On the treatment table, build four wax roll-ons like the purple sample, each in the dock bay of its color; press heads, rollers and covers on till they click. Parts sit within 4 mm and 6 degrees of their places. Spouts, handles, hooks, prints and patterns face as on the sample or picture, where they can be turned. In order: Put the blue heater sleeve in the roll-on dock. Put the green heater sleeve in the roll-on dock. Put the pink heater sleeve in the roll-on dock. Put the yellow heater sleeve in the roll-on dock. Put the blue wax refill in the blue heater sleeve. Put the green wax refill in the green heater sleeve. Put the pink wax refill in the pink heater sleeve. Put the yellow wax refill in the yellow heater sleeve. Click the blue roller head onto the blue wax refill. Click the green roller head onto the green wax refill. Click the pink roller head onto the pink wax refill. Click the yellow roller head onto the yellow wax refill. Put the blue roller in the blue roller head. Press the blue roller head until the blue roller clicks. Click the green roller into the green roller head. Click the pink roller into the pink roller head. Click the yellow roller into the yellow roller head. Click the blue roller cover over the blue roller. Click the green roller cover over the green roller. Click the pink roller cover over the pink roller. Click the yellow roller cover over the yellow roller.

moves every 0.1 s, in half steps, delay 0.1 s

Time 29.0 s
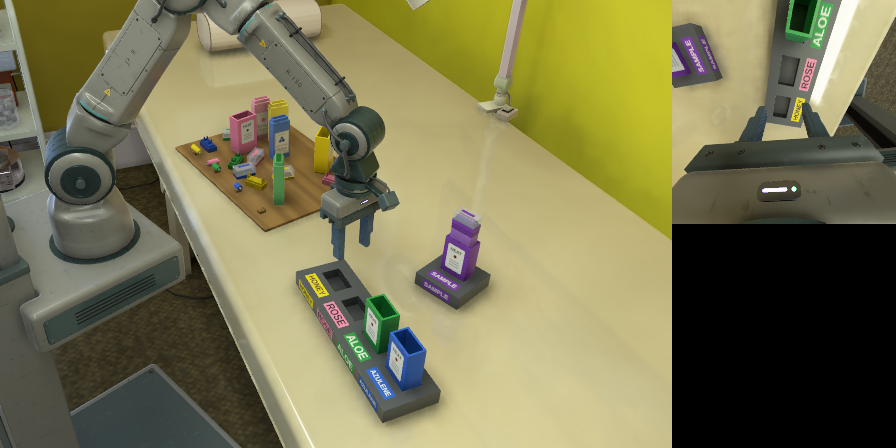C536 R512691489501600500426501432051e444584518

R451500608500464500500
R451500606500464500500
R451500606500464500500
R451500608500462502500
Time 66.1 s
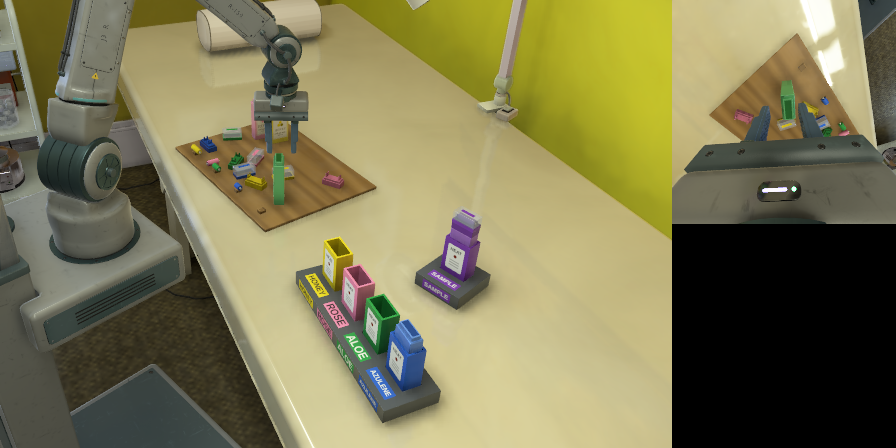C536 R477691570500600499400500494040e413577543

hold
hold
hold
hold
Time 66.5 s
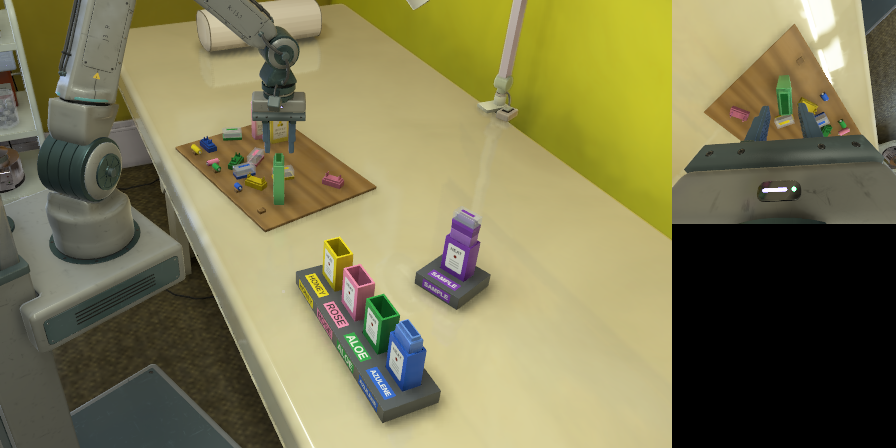C536 R476692572500600500400500494040e413578544

R500500498500502500500
hold
hold
R502500500
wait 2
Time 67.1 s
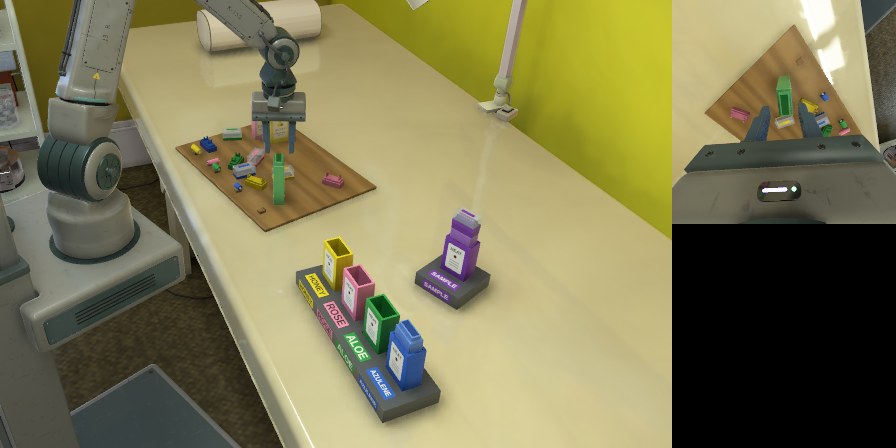C536 R476692572500600500400500495040e413578544

R498518498
R496534496
R498544496
R500540498
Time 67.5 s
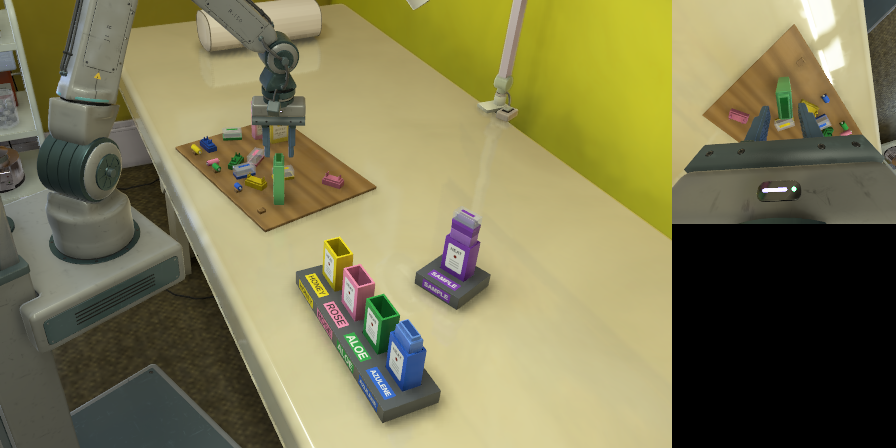C536 R476695572500600500400500495040e414579546

R500528500
R500516500
R500506500
hold
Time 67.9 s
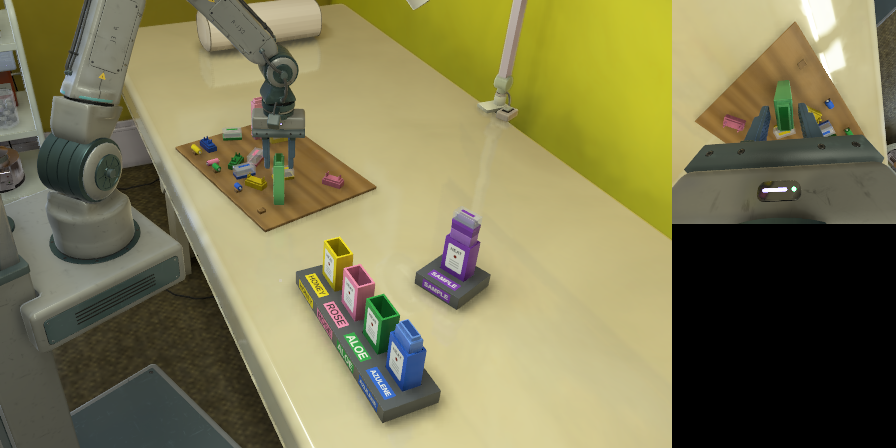C536 R476702572500600500400500495040e417581549

hold
R500500500500500500480
hold
hold
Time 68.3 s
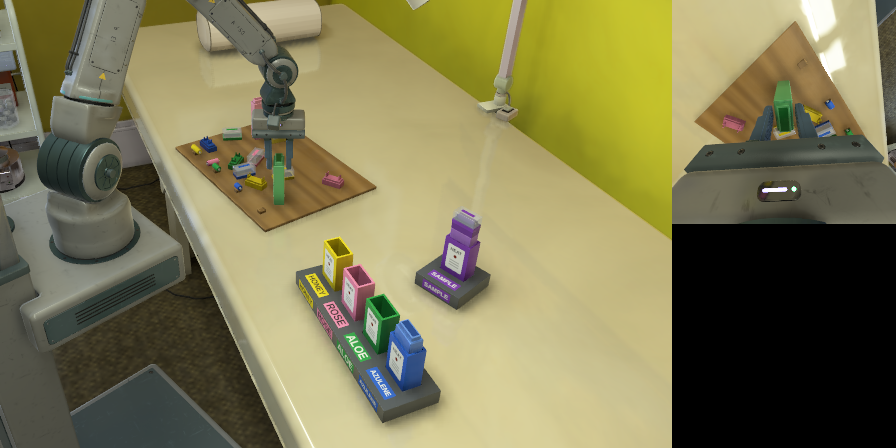C536 R476702572500600500400500495023e417581549

hold
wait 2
R498478500
R500452496
R510428479500498500500
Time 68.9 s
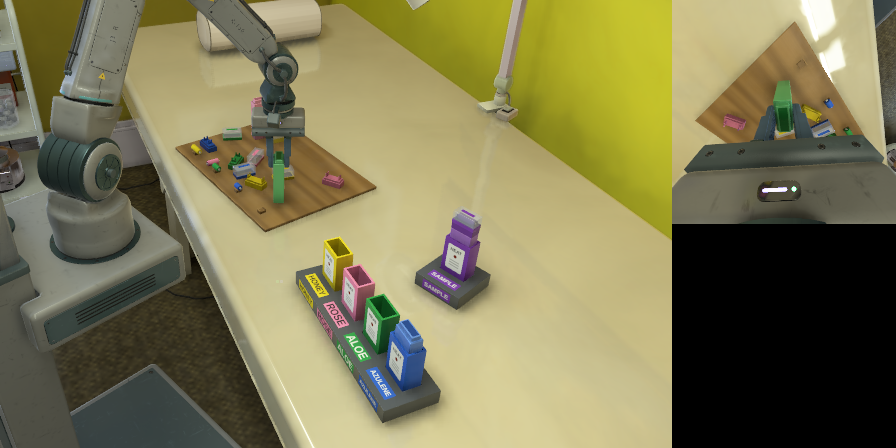C536 R476699572500600500400500495023e416581548

R520422458500496500500
R531434432500494500500
R539452411500492500500
R546464401500492500500
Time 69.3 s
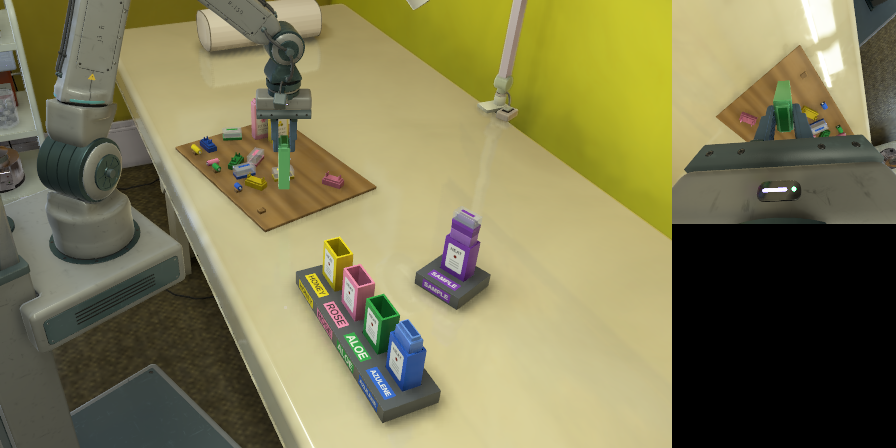C536 R479686564500600500400500492023e412575538

R546468401500492500500
R544470401500490500500
R544472401500490500500
R546472401498490500500
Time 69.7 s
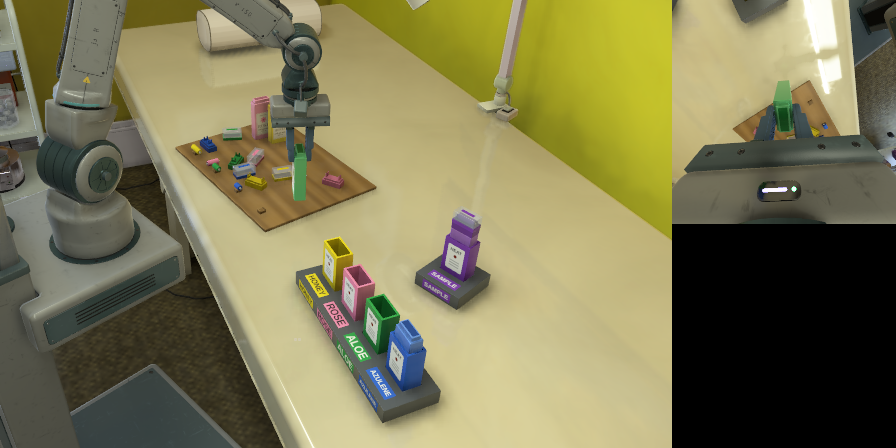C536 R489678541500600501401500485023e415573529

R546474401498490500500
R546476401500490500500
R545478399500490498500
R545480399500490498500
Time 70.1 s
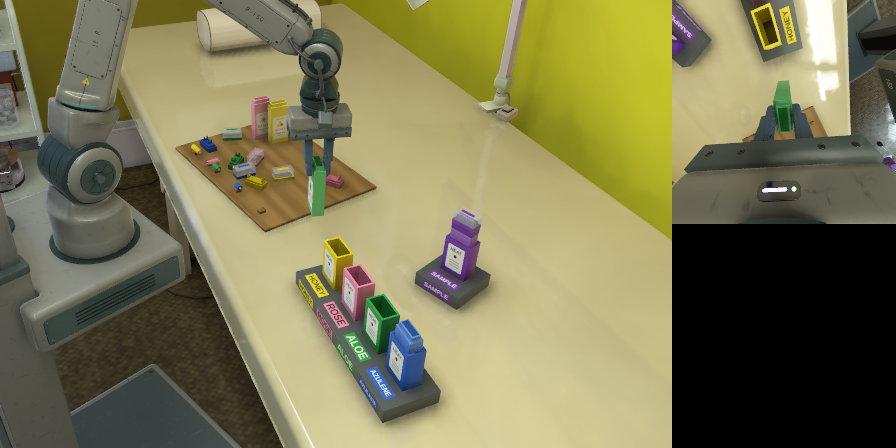C536 R498673520500600501402500478023e419574525

R545482399498490500500
R547486398500490500500
R547488398500488500500
R545490397500490498500
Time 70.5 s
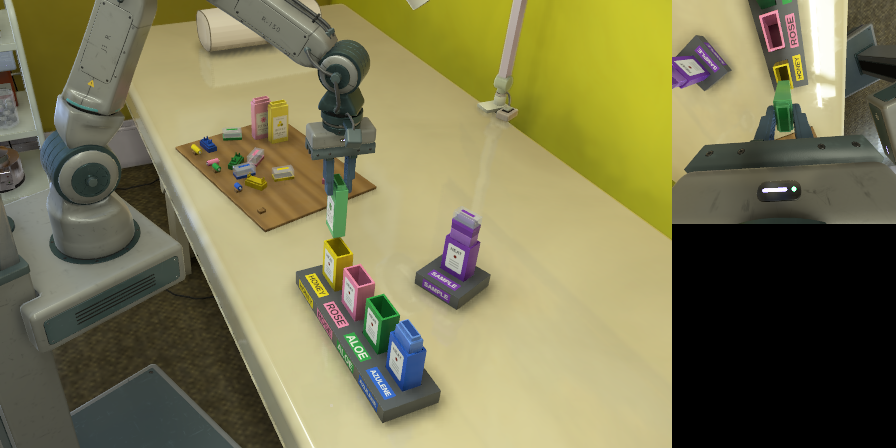C536 R508670499500600501404500471023e428576522

R545492399498490498500
R545494399498490498500
R545494399500490500500
R545494399500490500500
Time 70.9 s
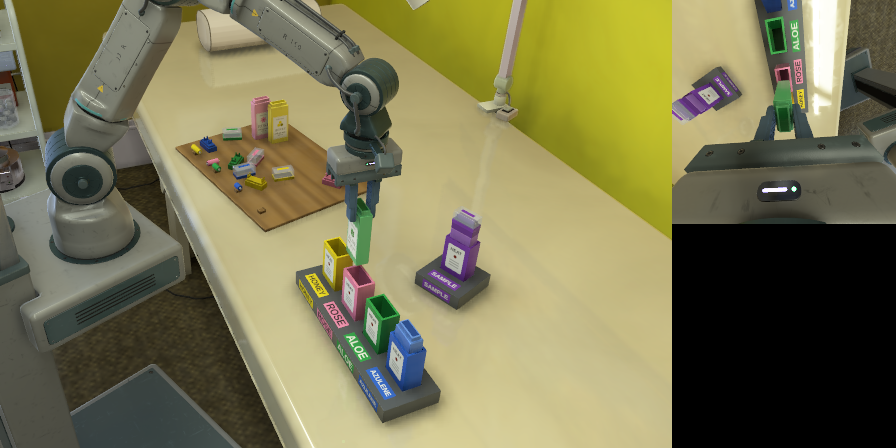C536 R517668478501600500407501463023e441582517

R544498403500490500500
R536508422
R522516447500496498500
R512512477
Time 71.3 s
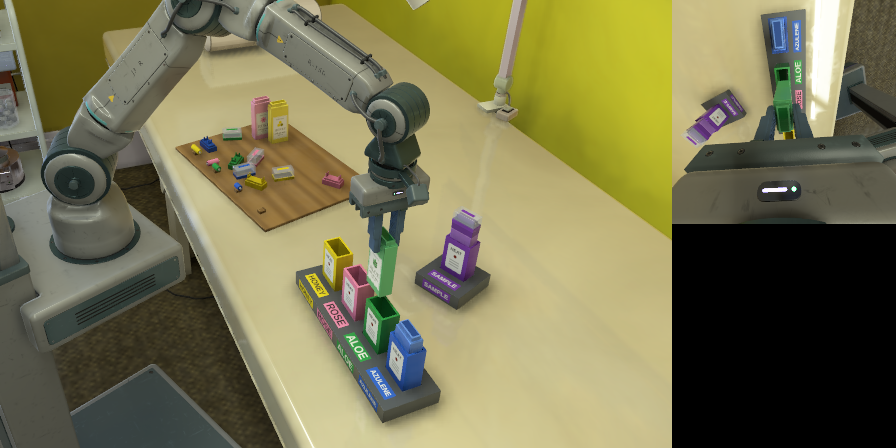C536 R525669460500600501409501459023e453589508

R503504494
hold
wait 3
R498498500
hold
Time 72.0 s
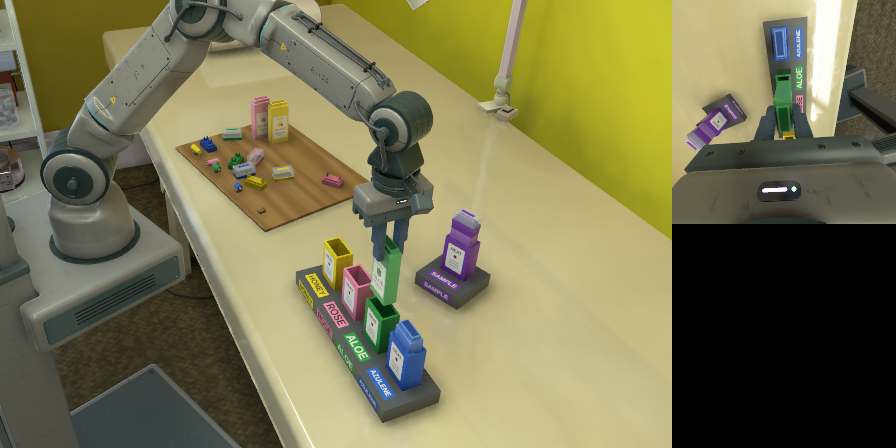C536 R526670458501600501409501458023e455591506

hold
hold
R502512500
R504524500
R504526500
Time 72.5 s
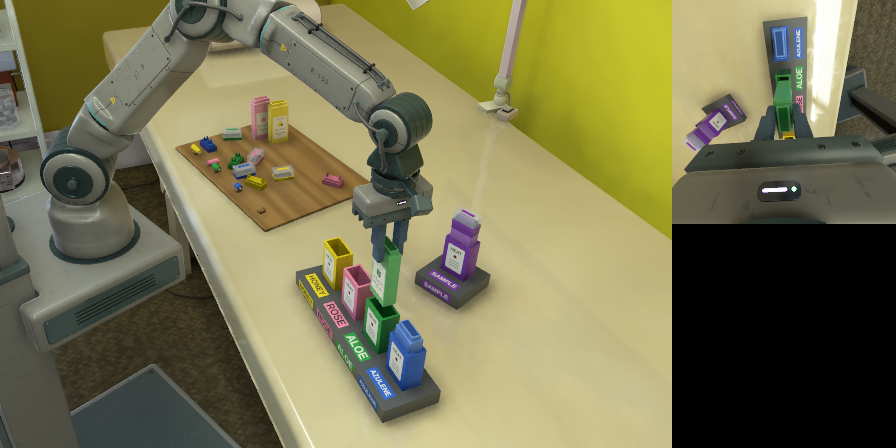C536 R526672458501600501409501458023e455591506

R502522500
R500522500
R500528500
R500544500500502500500
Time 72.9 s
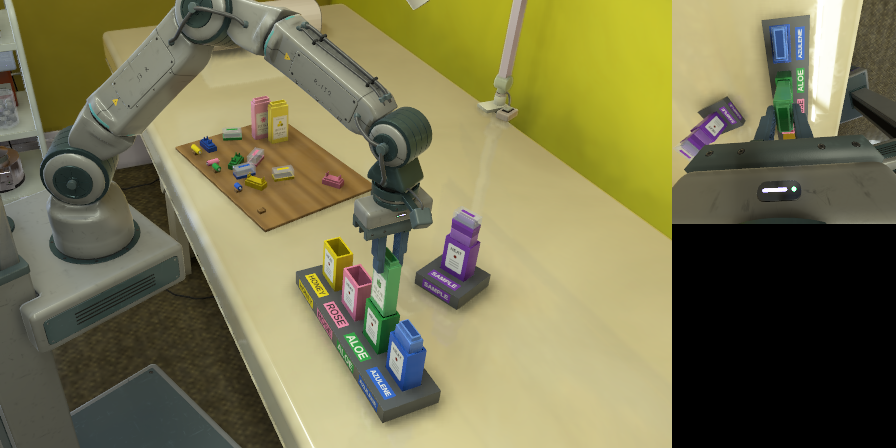C536 R527676458501600501409501458023e457593506

R500562500
R500572500e525524505
R500572500
R500554502
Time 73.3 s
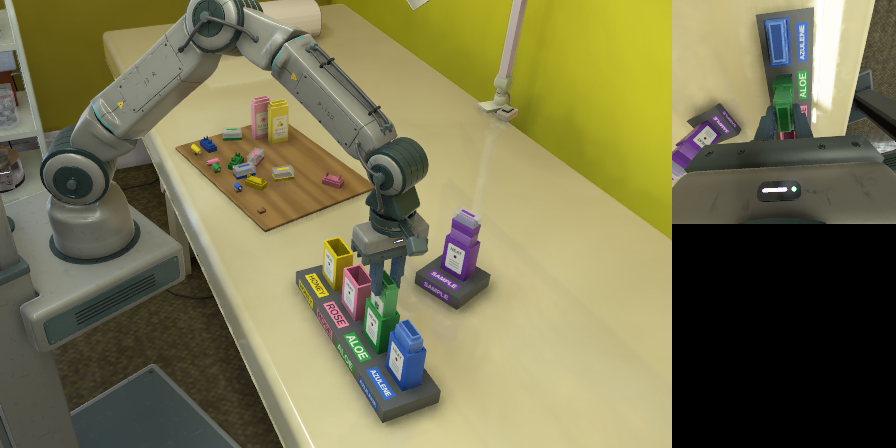C536 R527690458501600501409501459023e461596506

R500536500
R500516500
hold
hold
